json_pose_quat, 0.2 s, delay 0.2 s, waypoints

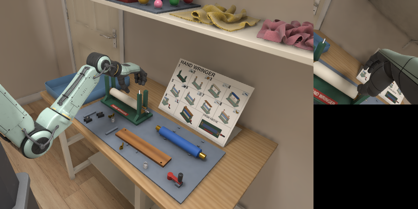R 435 -502 196, 15 -29 -94, 47 -82 33, 53, tips 20 20 149, 27 92 150, 5 92 150, -17 93 145. Base. Camera -455 -267 713, 77 -32 -56, -34 -94 6
{"arm": {"position": [0.435, -0.502, 0.196], "rotation": [0.163, 0.953, 0.254, 0.037], "gripper": 0.053, "thumb": [0.020, 0.020, 0.149], "index": [0.027, 0.092, 0.150], "middle": [0.005, 0.092, 0.150], "ring": [-0.017, 0.093, 0.145]}, "base": [0.000, 0.000, 0.000]}

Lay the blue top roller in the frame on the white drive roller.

{"arm": {"position": [0.355, -0.547, 0.236], "rotation": [0.162, 0.953, 0.253, 0.035], "gripper": 0.052}}
